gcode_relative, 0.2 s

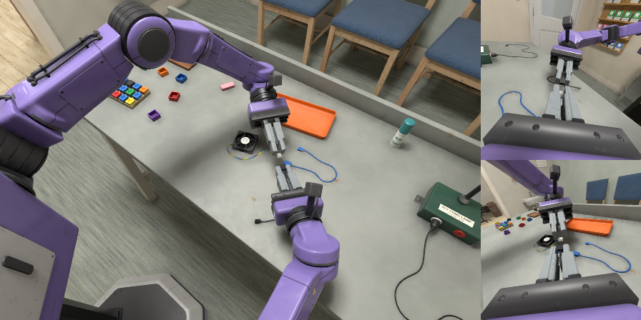R 549 263 82, -7 97 -23, 100 7 0, 12. L 546 326 93, 10 -97 -24, -99 -10 1, 9. Camera 437 -67 645, 3 56 -83, 99 -10 -4

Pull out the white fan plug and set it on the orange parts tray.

T1 G91 G1 X0.0 Y0.0 Z0.0 A0.0 B0.0 C0.0 S0.0
T2 G91 G1 X3.1 Y16.8 Z11.1 A1.6 B1.2 C7.0 S0.3
